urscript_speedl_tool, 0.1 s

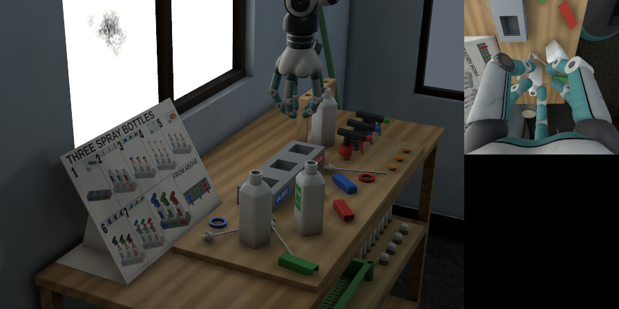R 151 583 1605, 0 100 1, 13 1 -99, 35, tips 0 -29 145, 23 -7 144, 14 20 144, -14 20 144, -23 -7 144. Base. Camera 882, 0 40 92, 100 -1 0

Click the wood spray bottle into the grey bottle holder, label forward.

speedl(in_tool([-0.099, 0.081, 0.044, 0.02, 0.03, -0.20]), a=5)
rq_move(193)
set_thumb([0.000, -0.075, 0.042])
set_index([0.126, -0.039, 0.065])
set_middle([0.075, 0.106, 0.066])
set_ring([-0.075, 0.106, 0.066])
set_little([-0.126, -0.039, 0.065])
set_base([0.000, 0.000, 0.00])
